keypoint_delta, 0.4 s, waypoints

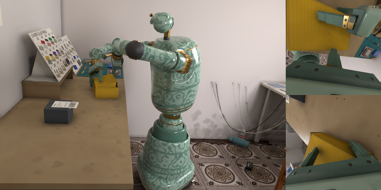R -268 460 1474, 12 78 -61, -61 55 57, 101. L -158 390 1501, -16 91 39, -24 -42 88, 0. Base. Camera 528, 3 33 94, 100 -9 0

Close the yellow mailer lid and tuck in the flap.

R492494499496502501513501504 L493533491501501499501501499 B500500500
